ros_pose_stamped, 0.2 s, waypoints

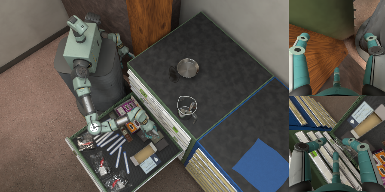R 552 -497 871, 45 -29 -85, -71 46 -53, 47, tips 0 -39 146, 25 11 149, -26 11 149. L 276 164 692, 45 -34 -82, -69 -72 -9, 142, tips 0 82 147, 71 -41 147, -71 -41 147. Camera 622 -989 2710, -8 38 -92, 99 12 -4
right_pose: {position: {x: 0.5521, y: -0.4971, z: 0.8715}, orientation: {x: -0.460, y: 0.843, z: -0.243, w: 0.133}}
right_gripper: {position: 0.0471}
right_thumb: {thumb_x: 0.0000, thumb_y: -0.0389, thumb_z: 0.1465}
right_index: {index_x: 0.0251, index_y: 0.0110, index_z: 0.1490}
right_middle: {middle_x: -0.0260, middle_y: 0.0110, middle_z: 0.1489}
left_pose: {position: {x: 0.2763, y: 0.1636, z: 0.6925}, orientation: {x: 0.880, y: -0.370, z: 0.289, w: 0.072}}
left_gripper: {position: 0.1421}
left_thumb: {thumb_x: 0.0000, thumb_y: 0.0820, thumb_z: 0.1466}
left_index: {index_x: 0.0711, index_y: -0.0410, index_z: 0.1465}
left_middle: {middle_x: -0.0711, middle_y: -0.0410, middle_z: 0.1465}

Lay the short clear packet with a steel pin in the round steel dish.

right_pose: {position: {x: 0.5597, y: -0.4729, z: 0.9366}, orientation: {x: -0.493, y: 0.825, z: -0.237, w: 0.142}}
right_gripper: {position: 0.0323}
right_thumb: {thumb_x: 0.0000, thumb_y: -0.0387, thumb_z: 0.1463}
right_index: {index_x: 0.0127, index_y: 0.0095, index_z: 0.1458}
right_middle: {middle_x: -0.0140, middle_y: 0.0093, middle_z: 0.1458}
left_pose: {position: {x: 0.2764, y: 0.1636, z: 0.6924}, orientation: {x: 0.880, y: -0.369, z: 0.289, w: 0.072}}
